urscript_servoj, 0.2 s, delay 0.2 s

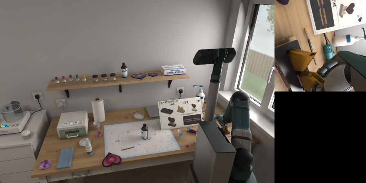R joints -70 46 102 -14 -49, 292 593 74, 53 13 -84, -29 96 -4, 12, tips 16 32 124, 22 59 126, 4 58 125. Torso joints 611. Base. Camera -502 -749 1121, 3 89 -45, 100 -4 -2
servoj([-1.2223, 0.8050, 1.7752, -0.2442, -0.8468])
rq_move(224)
set_thumb([0.016, 0.032, 0.124])
set_index([0.022, 0.059, 0.126])
set_middle([0.004, 0.058, 0.125])
set_torso([0.611])
set_base([0.000, 0.000, 0.0000])

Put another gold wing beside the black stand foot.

servoj([-1.2234, 0.8240, 1.7636, -0.2413, -0.8567])
rq_move(255)
set_thumb([0.017, 0.047, 0.119])
set_index([0.021, 0.048, 0.122])
set_middle([0.004, 0.053, 0.123])
set_base([0.000, 0.000, -0.0003])
